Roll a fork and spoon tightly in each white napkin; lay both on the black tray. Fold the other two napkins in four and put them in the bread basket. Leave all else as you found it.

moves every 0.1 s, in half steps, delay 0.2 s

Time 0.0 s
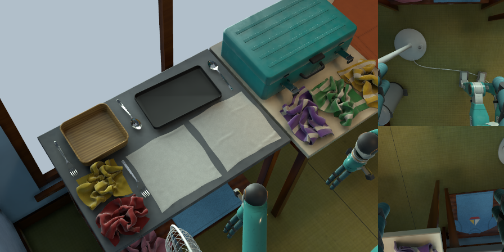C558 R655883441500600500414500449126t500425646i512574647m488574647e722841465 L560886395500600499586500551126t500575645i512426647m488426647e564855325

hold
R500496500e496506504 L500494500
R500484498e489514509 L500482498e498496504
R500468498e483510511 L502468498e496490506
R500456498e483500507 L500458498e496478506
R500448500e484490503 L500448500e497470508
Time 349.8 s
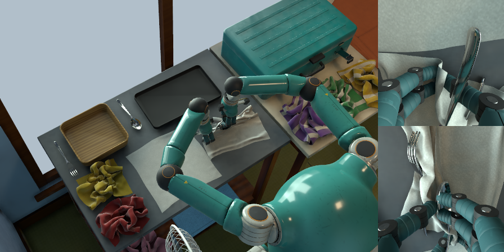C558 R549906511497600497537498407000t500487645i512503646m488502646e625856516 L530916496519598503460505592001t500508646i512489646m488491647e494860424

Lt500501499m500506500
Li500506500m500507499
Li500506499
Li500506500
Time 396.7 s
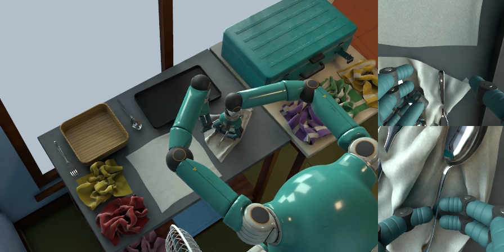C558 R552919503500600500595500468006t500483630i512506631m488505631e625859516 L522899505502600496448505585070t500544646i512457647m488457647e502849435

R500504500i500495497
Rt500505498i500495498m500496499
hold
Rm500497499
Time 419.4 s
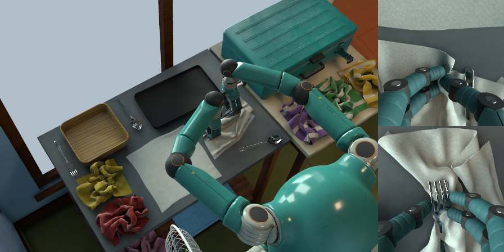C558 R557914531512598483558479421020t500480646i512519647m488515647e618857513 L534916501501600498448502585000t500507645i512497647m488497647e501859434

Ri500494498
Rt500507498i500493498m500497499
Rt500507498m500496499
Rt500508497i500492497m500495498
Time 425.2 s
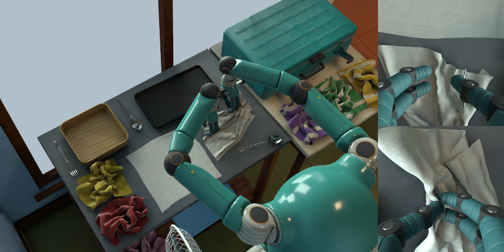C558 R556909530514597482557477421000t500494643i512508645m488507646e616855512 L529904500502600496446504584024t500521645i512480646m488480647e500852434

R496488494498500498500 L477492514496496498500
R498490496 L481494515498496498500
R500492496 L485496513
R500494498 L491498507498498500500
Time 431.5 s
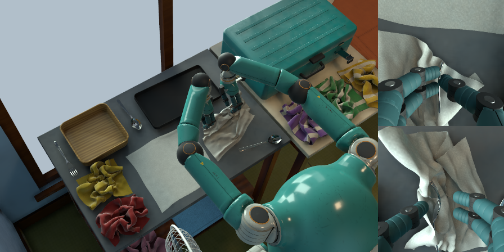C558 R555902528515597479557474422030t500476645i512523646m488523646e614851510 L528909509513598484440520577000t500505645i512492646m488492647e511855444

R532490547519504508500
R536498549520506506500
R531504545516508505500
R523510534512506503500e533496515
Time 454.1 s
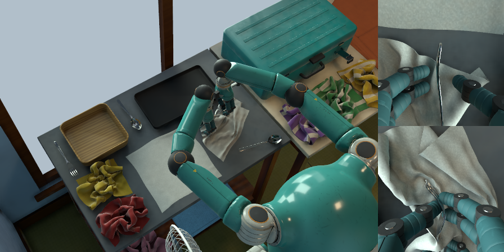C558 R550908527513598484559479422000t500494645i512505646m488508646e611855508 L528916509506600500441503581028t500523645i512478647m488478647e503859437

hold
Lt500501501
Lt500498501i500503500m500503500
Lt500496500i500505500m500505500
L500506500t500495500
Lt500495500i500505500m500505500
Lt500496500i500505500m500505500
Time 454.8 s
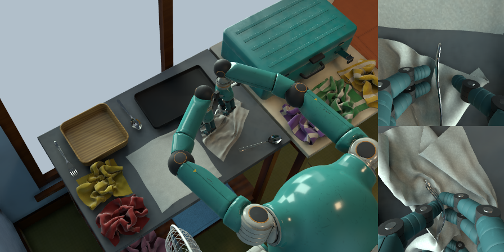C558 R550908526513598484559479422000t500494645i512505646m488508646e611855508 L528916509506600501441503581024t500521646i512480647m488480647e503859437

Lt500496500m500505500
Lt500496500i500505500m500505500
Lt500496500i500504500m500505500
Lt500496500i500504500m500505500
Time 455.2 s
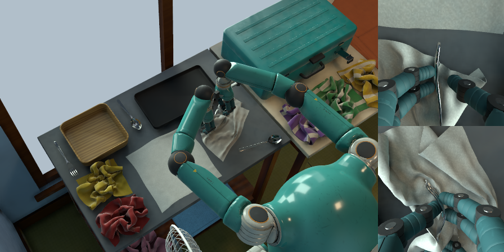C558 R550908526513598484559479422000t500494645i512505646m488508646e611855508 L528917509506600501441503581014t500516645i512485646m488486647e503859437

L500506498t500496501i500504501m500505500
Lt500496501i500504501m500506500
Lt500496501i500504501m500506500
Rt500522487i500479489 Lt500495500i500505500m500506500
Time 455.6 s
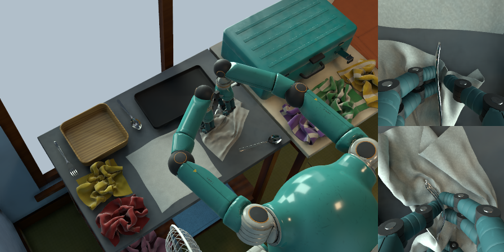C558 R550908526513598484559479422000t500494645i512505646m488508646e611855508 L528917509506600501441503581004t500511645i512489646m488491647e503859437

Lt500494500i500506500m500506500
Lt500494500i500506500
Lt500499500i500506500m500505499
L500506498t500488494i500509496m500512494
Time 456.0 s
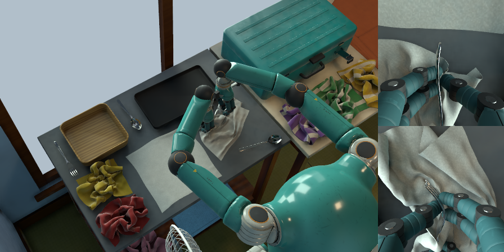C558 R550908526513598484559479422000t500493645i512505646m488508646e611855508 L528916509506600501441503581000t500508646i512494647m488495648e503859437

Lt500477486i500518490m500521489
Lt500468479i500524485m500527484
hold
Li500522487
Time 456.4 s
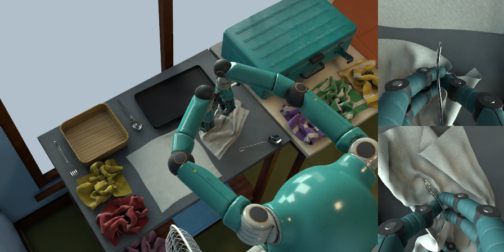C558 R550908526513598484559479422000t500493645i512505646m488508646e611855508 L528916509506600501441503581000t500507646i512498647m488496648e503859437

L498506500
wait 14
R504500502 L498506498
R508500505
R510500507 L496506498
R510500507 L494504496
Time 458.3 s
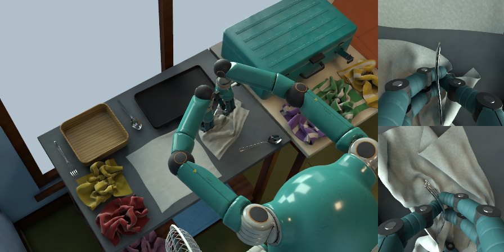C558 R550908527513598484559479422000t500493645i512505646m488508646e611855508 L528916509506600501441503581000t500506646i512498646m488497648e503859437

R510500507
R510500507 L496504498
R510500507 L496504498
R510500507 L494502498
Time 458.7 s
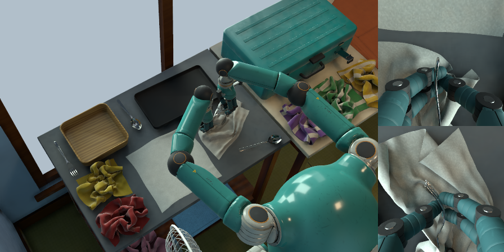C558 R552908528513598484559479422000t500493645i512505646m488508646e613855510 L527916509506600501441503581000t500506646i512499646m488497648e503859436

R510500507
R510500507 L496502498
R510500505 L496502496
R510500505 L496502496
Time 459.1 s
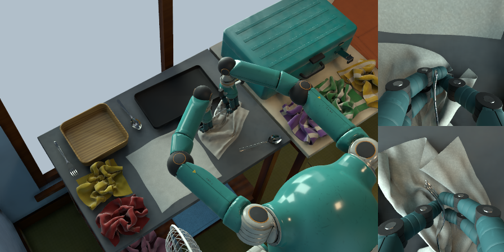C558 R554908529513598484559479422000t500493645i512505646m488508646e616855511 L526916508506600500441503581000t500505646i512499646m488497648e503859436

R510500507 L496500498
R510500507 L496500498
R510500507 L496500498
R510500507
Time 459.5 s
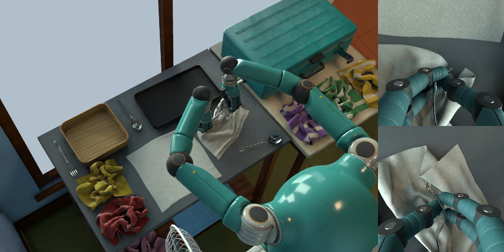C558 R556908531513598484559479422000t500493645i512505646m488508646e618855513 L526916508506600500441503581000t500505646i512500646m488497648e502859435

R510500507 L498500498t500471481
R510500507 L496500498
R512500507 L496498498
R510500505 L496498498
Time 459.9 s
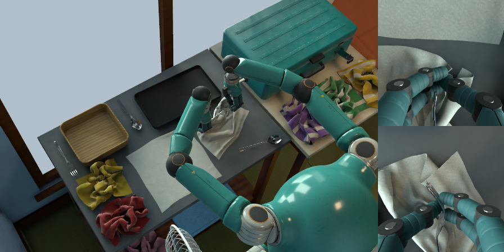C558 R558908532513598484559479422000t500493645i512505646m488508646e620856514 L525916507506600500441503581000t500505646i512500645m488497648e502859435

R510500505
R510500507 L498498500
R510500507 L496498498
R510500505
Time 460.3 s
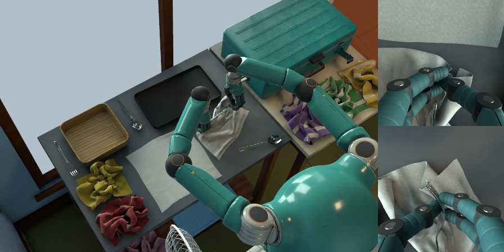C558 R561908533513598484559479422000t500493645i512505646m488508646e622856515 L524916507506600500441503581000t500505646i512501645m488497648e501859434

R506500502
hold
hold
hold
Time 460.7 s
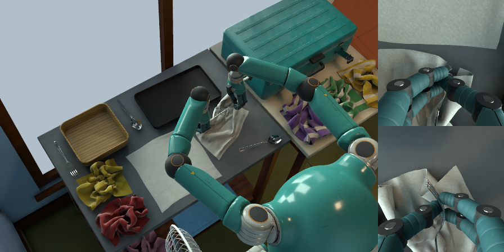C558 R562908534513598484559479422000t500493645i512505646m488508646e623856516 L524915507506600500441503581000t500505646i512501645m488497648e501858434

R502498502 L498500500
R504498502 L496500498
R508500503 L492498495
R508500503 L492498495
R508500505 L492500495
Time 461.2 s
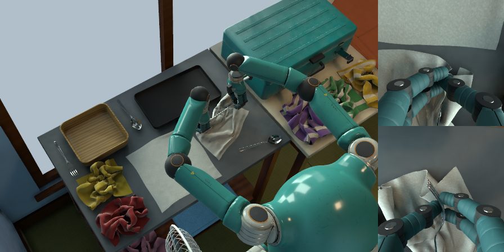C558 R563908534513598484559479422000t500493645i512506647m488507645e624856516 L523915506506600500441503581000t500505646i512501645m488497648e501858434

R506500502 L492500495
R506500502 L492498495
R508500503 L492498495
R508500503 L492500495
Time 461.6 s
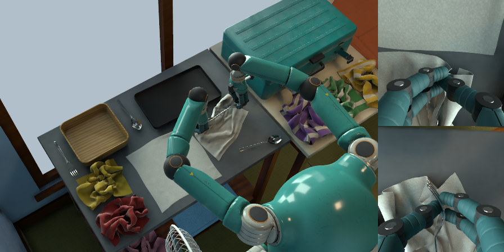C558 R564908535513598484559479422000t500493645i512506647m488507645e625856517 L522915505506600500441503581000t500505646i512501645m488497648e500858433

R506500502 L494500496
R506500502 L494498496
R506500502 L494498496
R506500502i500478488 L492498495
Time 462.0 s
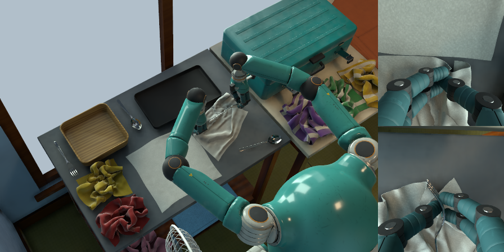C558 R566908536513598484559479422000t500493645i512506647m488507645e627856518 L520915504506600500441503581000t500505646i512501645m488497648e499858432

R506500502 L492498495
R506500502e510492503 L492500495
R506498502 L494500496
R508498503 L494498496
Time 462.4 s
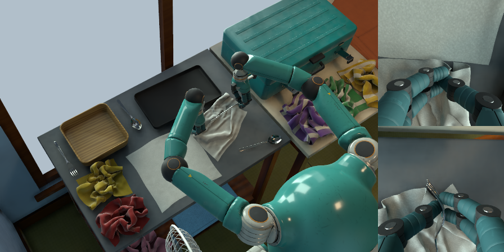C558 R567908536513598484559479422000t500493645i512505646m488507645e628857518 L519914503506600500441503581000t500505646i512501645m488497648e498858431

R508500503498500500500 L492498495
R508500503 L492500497
R506500502 L492500497
R504500502 L494498496
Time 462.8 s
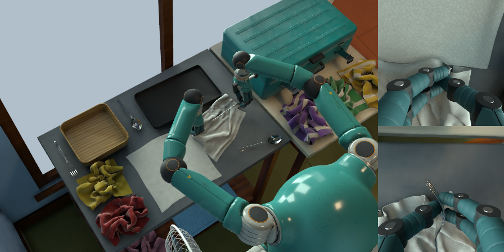C558 R569908537513598483559479422000t500493645i512505646m488507645e630856519 L517914503506600500441503581000t500505646i512501645m488497648e497858430

hold
hold
hold
R505484488504500504500 L502502502
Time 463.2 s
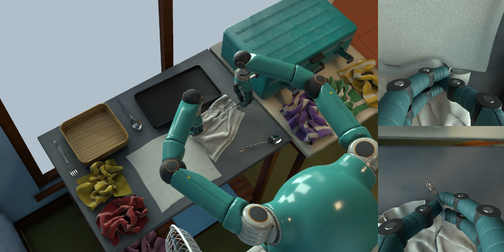C558 R569908537513598483559479422000t500493645i512505646m488507645e630856519 L516914502506600500441503581000t500505646i512501645m488497648e496857429

R512468475508500507500 L504502504
R517468463511500509500 L506500504
R516478451513500511500 L506500502
R513488441513500511500 L506502502
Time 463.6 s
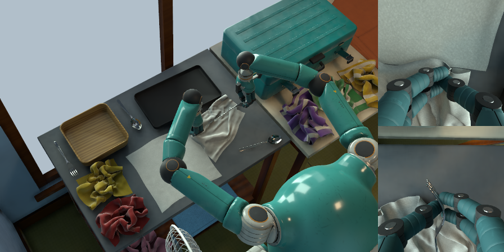C558 R571904534510599487559484421000t500493645i512505646m488507645e635855521 L517914503506600500441503581000t500505646i512501645m488497648e497858429

R511496433515500511500 L506502502
R508500428515502511500 L504500502
R506500426515502511500 L504500502
R502500424515500513500e506496500 L504500502
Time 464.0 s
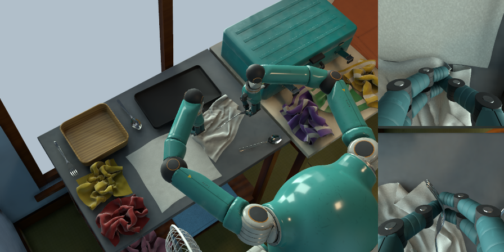C558 R573902521501600499560499420000t500493645i512505646m488507645e645854524 L518914503506600500441503581000t500505646i512501645m488497648e497858430

R498500422515500513500e498494500 L504502502
R496500421513502511500 L506502502
R496502423513502511500 L506502502
R492502425513500511500 L506500504
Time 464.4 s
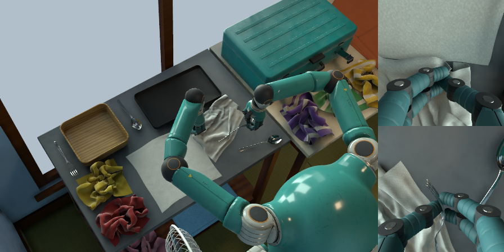C558 R573902505492599511559514420000t500493645i512505646m488507645e647854524 L519915504506600500441503581000t500505646i512501645m488497648e498858431

R488508425511500509500 L506500504
R484514425512500507500 L506500504
R484522427512500507500 L506502504
R487530441509500509500 L508502505
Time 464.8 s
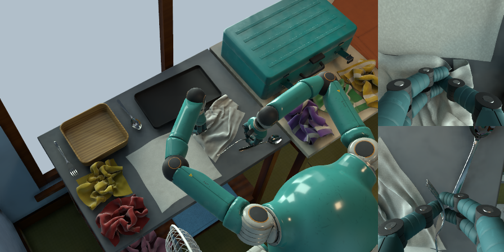C558 R571903489485597521557526422000t500493645i512505646m488507645e639855522 L520915504506600500441503581000t500505646i512501645m488497648e499858431

R491536457508500507500 L510502507
R496540474 L510504507
R497536488 L508504505
R498522496500500502500
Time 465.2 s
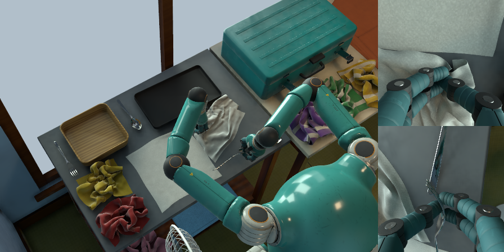C558 R568910477480594528555534424000t500493645i512505646m488507645e628859518 L522915506506600500441503581000t500505646i512501645m488497648e500858433

hold
hold
L500500500
hold
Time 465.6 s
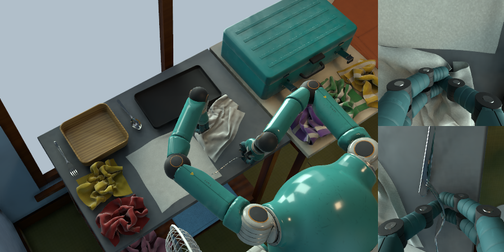C558 R568914476479594528555535424000t500493645i512505646m488507645e627862517 L523916506506600500441503581000t500505646i512501645m488497648e500858433

hold
R500502500
R500504500
R500506500
R500506500t500522488i500477487
R500506500
R500506500
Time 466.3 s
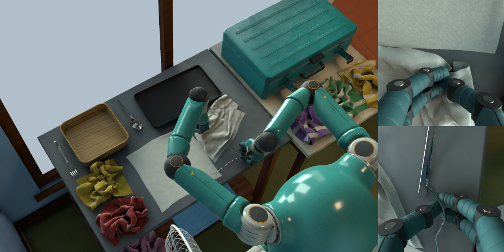C558 R568914476479594528555535424000t500493645i512505646m488507646e627862517 L523916506506600500441503581000t500505646i512501645m488497648e500858433

R500506500
R500504500
R500504500
hold
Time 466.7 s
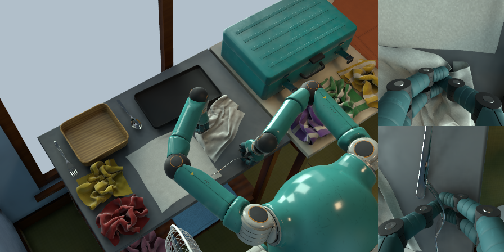C558 R568916476479594528555535424000t500493645i512505646m488507645e627863517 L523916506506600500441503581000t500505646i512501645m488497648e500859433

hold
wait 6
Rt500512494i500488494m500491496 Lt500475484i500515491m500522487
Rt500499500i500499500m500499500 Lt500493493i500499497m500505494
Rt500498500i500501500m500501500 Lt500514499i500482500m500485498
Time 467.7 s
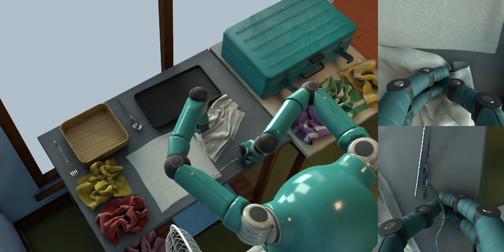C558 R568916476479594528555535424000t500493645i512505646m488507646e627863517 L523916506506600500441503581000t500505646i512501645m488497648e500859433

Rt500498500i500503500m500503500 Lt500522500i500475501m500478499
Rt500498499i500505500m500504500 Lt500525502i500473503m500476500
Rt500493499i500511500m500510500 Lt500515501i500484502m500485501
Rt500482500i500522500m500521501 Lt500505500m500494500
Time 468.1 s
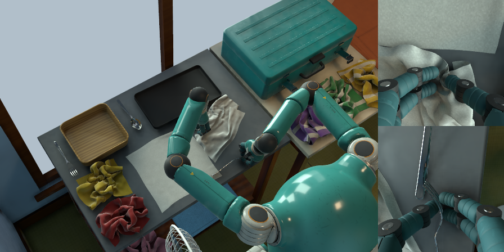C558 R568916476479594528555535424001t500490646i512506646m488509646e627863517 L523916506506600500441503581018t500519645i512484645m488483646e500859433

Rt500484501i500525500m500525501 Li500499500
Rt500490500i500525500m500525501 Li500501500
Rt500497500i500521501m500522501 Lt500496499i500504499m500503499
Ri500518502m500520502 Lt500492498i500507498m500506499
